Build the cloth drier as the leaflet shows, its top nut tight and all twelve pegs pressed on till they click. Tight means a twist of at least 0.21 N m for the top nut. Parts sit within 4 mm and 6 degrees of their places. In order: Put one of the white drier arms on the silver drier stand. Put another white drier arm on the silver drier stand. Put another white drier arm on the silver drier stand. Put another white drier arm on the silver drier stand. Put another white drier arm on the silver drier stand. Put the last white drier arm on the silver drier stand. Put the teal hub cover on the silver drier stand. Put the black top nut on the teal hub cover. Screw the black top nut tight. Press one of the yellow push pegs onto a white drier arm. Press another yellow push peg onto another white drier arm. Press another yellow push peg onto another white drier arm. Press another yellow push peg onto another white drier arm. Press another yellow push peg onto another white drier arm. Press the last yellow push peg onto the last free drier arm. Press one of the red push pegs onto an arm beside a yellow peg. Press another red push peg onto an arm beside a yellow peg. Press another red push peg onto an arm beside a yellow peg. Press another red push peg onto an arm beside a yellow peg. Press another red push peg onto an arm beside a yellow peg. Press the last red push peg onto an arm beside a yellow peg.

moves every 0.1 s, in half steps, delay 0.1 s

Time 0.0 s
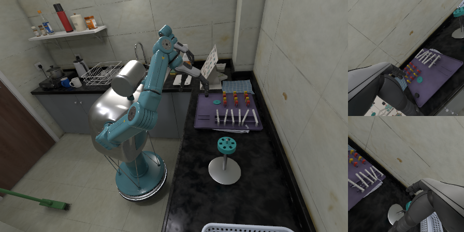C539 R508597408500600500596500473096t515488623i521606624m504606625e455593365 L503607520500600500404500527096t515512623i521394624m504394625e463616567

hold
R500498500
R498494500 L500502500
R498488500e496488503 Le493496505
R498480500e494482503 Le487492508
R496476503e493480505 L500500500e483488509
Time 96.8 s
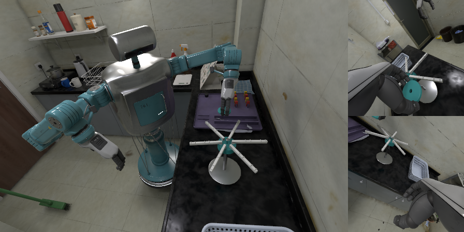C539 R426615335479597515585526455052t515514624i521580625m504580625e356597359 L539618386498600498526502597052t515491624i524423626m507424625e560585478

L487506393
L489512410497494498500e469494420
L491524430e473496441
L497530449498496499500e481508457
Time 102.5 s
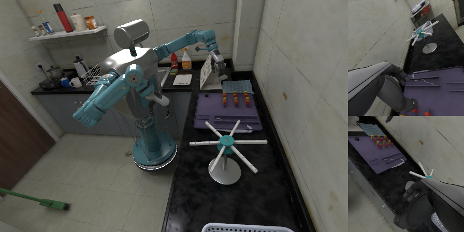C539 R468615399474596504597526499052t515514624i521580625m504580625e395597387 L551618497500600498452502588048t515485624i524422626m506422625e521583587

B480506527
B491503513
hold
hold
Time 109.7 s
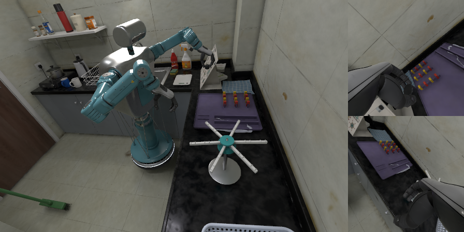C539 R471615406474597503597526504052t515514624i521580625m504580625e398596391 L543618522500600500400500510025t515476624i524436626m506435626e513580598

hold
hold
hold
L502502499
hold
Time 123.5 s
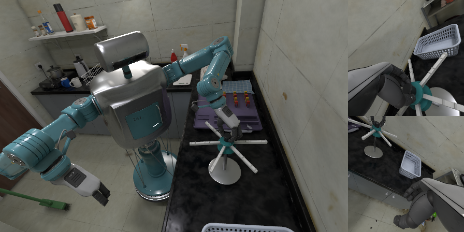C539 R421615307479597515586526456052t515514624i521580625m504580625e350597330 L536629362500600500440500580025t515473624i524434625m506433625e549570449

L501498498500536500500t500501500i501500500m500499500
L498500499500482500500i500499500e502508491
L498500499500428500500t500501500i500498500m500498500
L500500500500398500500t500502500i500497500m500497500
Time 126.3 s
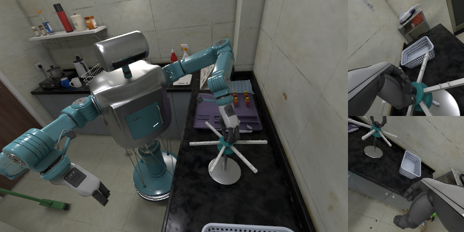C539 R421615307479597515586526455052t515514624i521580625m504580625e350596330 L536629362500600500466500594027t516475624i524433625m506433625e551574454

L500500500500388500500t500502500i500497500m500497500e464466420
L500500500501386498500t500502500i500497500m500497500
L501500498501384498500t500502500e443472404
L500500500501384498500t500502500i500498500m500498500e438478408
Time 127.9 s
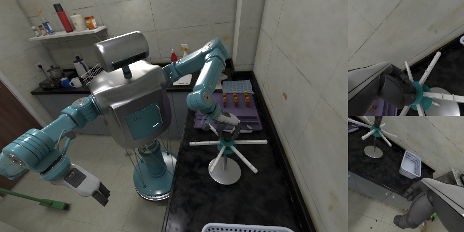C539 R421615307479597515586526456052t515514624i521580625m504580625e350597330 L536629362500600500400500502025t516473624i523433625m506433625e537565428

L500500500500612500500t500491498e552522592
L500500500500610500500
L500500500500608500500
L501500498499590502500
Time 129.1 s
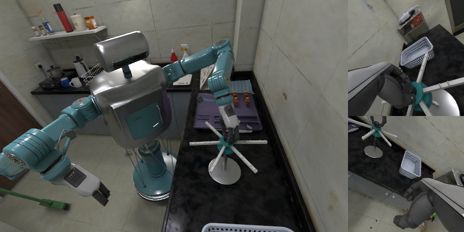C539 R421615307479597515586526456052t515514624i521580625m504580625e350596330 L536629362500600500470500595025t516474624i524433625m506433625e551574455

L498502499501394498500t501502500i500497500m500498500
L500500500501388498500t501502500i500497500m500498500e458468411
L502500501501384498500t501504500i500497500m500496500
L502500501501384498500t500503500e440476404
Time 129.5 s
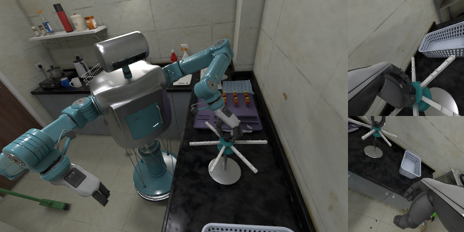C539 R421615307479597515586526455052t515514624i521580625m504580625e350596330 L535629362499600500415499553030t516476624i524431625m506431626e546570441

L500500500501384498500i500498500e437484409
L500498500501384498500t499497500i500502500m500503500e439498416
L499502502501386498500t499494500i500505500m500506500e437502422
L500500500501392498500
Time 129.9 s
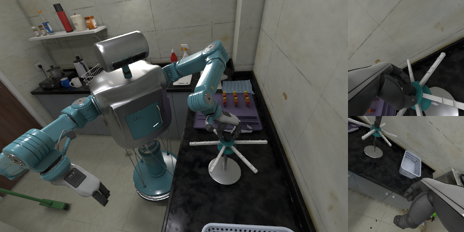C539 R420615307479597515586526455052t515514624i521580625m504580625e350597330 L536629362499600500404499471035t516478624i524429625m506428626e534567422

L498498499501430498500t500495500i500505500m500506500
L499500502501480498500t500501500i500505500m500501499
L499500502501538498500t501497500i499501500m500503499
L500500500500586500500t501493498i499502499m500504498e527468547
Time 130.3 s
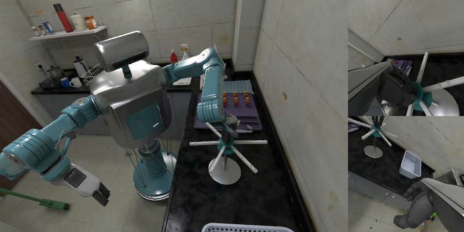C539 R421615307479597515586526456052t515514624i521580625m504580625e350596330 L536629362500600500431500427026t515474625i525433626m506433626e527570414

L500500500500608500500t500489497i499503498m500505498
L500500500500612500500t500489497i499505498
L500500500500612500500
L500500500499610502500
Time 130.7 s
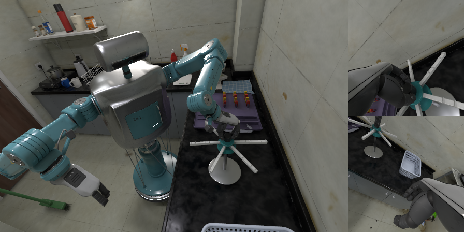C539 R421615307479597515586526456052t515514624i521580625m504580625e350597330 L536630362500600500400500502024t515473624i524433625m506433625e538565431

L500500500499610502500
L500500500500610500500
L500500500500610500500e539532582
L498500499500606500500t500492498i500504499m500504499
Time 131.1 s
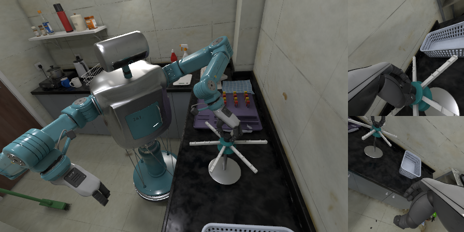C539 R421615307479597515586526456052t515514624i521580625m504580625e350597330 L536630362500600500426500567024t515473624i524433625m506433625e547569445

L500498497500574500500t500497500i500502500m500502500
Lt500501500i500499500m500499500
L498500499500474500500t500501500e500506487
L500500500500424500500t500501500i500497500m500497500
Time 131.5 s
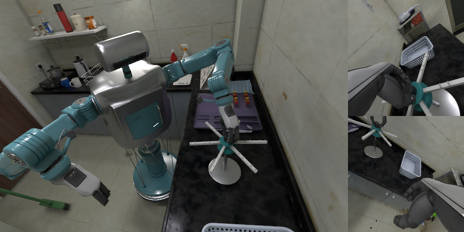C539 R421615307479597515586526455052t515514624i521580625m504580625e350597330 L536629362500600500471500596026t515475625i524434625m506433625e551574454

L500502500500396500500t500502500i500497500m500497500
L500500500500388500500t500504500i500495500m500496500
L501500498500386500500i500497500e450472405
L501500498501384498500i500498500m500498500e440470404
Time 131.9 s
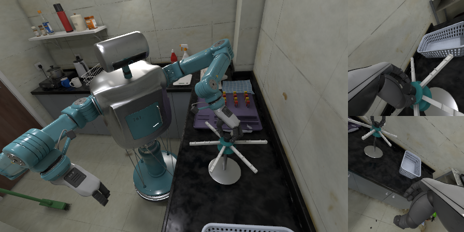C539 R421615307479597515586526455052t515514624i521580625m504580625e350597330 L535630362499600500418499557032t515477625i524430625m506429625e547571442

L500500500501384498500t500502500i500499500
L499500502501384498500t500498500m500501500e442500416
L499500502502386497500t500494500i500504500m500505500e434498419
L500500500502388497500i500504501
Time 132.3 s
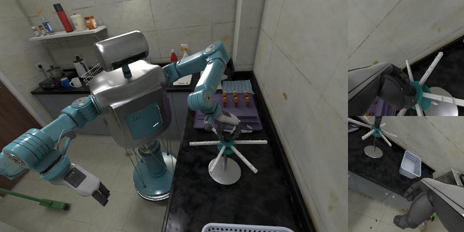C539 R420615307479597515586526456052t515514624i521580625m504580625e350596330 L536630362499600499403498475036t515479624i524428625m506428625e535568423

L498498499501420498500t500495500m500505500
Lt500495500i500504500m500505500
L502500501500528500500t500501500i500507500m500501500e506484515
L500500500500578500500
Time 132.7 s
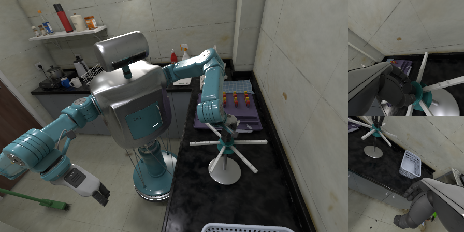C539 R421615307479597515586526456052t515514624i521580625m504580625e350596330 L536629362500600500432500427027t515474625i524432626m506432626e527571413

L500500500500604500500t500495499i500502499m500503499
L500500500500612500500t501490498i499502499m500505499
L500500500500612500500t501486497i499504498m500506498
L500500500499612502500
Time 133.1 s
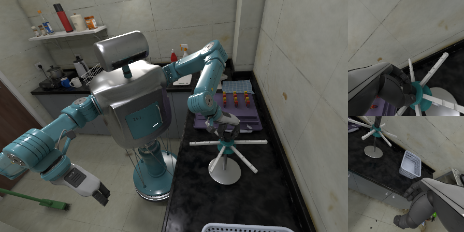C539 R421615307479597515586526456052t515514624i521580625m504580625e350596330 L536630362500600501400500497025t515474625i524433626m506433626e538565429

L500500500499612502500i499506499e555516592
L500500500499610502500t500488497
L500500500500608500500e543534585
L500500500500608500500t500489497i500505498
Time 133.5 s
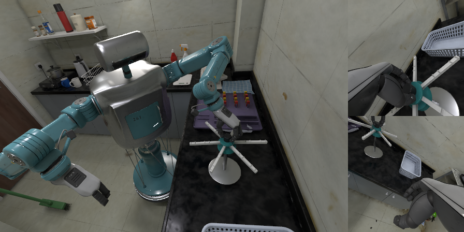C539 R421615307479597515586526456052t515514624i521580625m504580625e350596330 L536630362500600500424500565025t515473625i524433626m506433626e547569444

L500498500499582502500t500495499i500502499m500503499
L501500498499540502500t501500500i500499500m500501500
L500500497500486500500t500501500m500499500
L498500499500432500500t500501500i500498500m500498500e487484462
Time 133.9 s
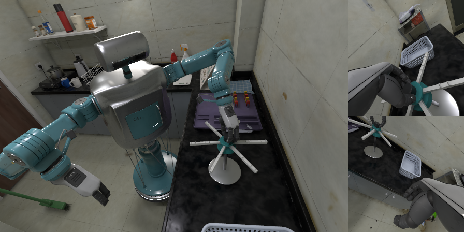C539 R421615307479597515586526455052t515514624i521580625m504580625e350597330 L536630362500600500471500596026t515474625i524433626m506433626e552575455

L498500499500400500500t500502500i500497500m500497500
L500500500500388500500t500503500i500496500m500496500
L500500500501386498500t500505500i500494500m500495500e454472407
L500500500501386498500i500496500e442472403
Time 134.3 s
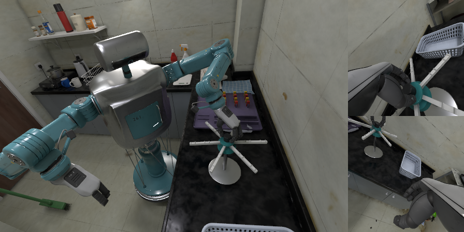C539 R421615307479597515586526455052t515514624i521580625m504580625e350596330 L535630362499600500420499560031t515476625i524430626m506430626e547571443

L500500500501384498500t500502500
L502500501501384498500e443500414
L500500500501386498500t500493500i500506500m500506500e435496421
L500500500501386498500
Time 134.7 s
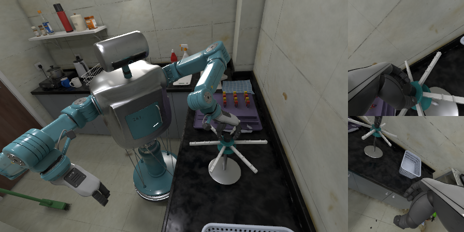C539 R421615307479597515586526455052t515514624i521580625m504580625e350596330 L536630362499600499402499479038t515480625i524426626m506426626e536568424

L498498499501412498500i500506500m500506500e459516449
L499500502503458500500t500494500i500507500m500506500
L499500502501516498500t500498499i500502499m500502499
L500500500500570500500t501494498i499503499m500503498
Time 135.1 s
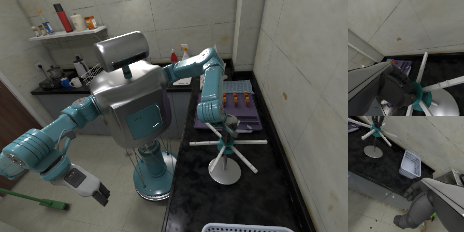C539 R421615307479597515586526456052t515514624i521580625m504580625e350596330 L536629362500600500432500426027t515474625i524432626m506432626e527570413

L500500500500602500500t501490497i499504498m500503498
L500500500500610500500t500489497i499506498m500504498
L500500500500612500500m500504499
L500498500499612502500
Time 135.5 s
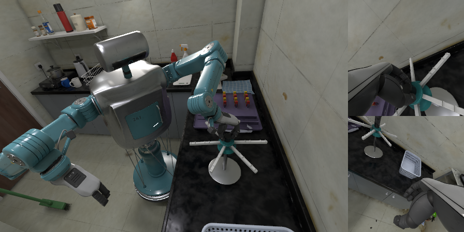C539 R420615307479597515586526456052t515514624i521580625m504580625e350596330 L536630362500600501400500493024t516473624i524433625m506433625e538566428

L500498500499610502500i499505499e553510591
L500498500500610500500
L500498500500610500500
L500500500499608502500e536538577
